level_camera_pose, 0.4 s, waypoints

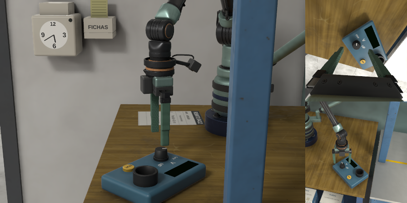R 17 333 927, 0 100 1, 23 1 -97, 80. Camera 1232, 0 27 96, 100 0 0
R504583482500600501523501403080

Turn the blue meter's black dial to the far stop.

R505586482
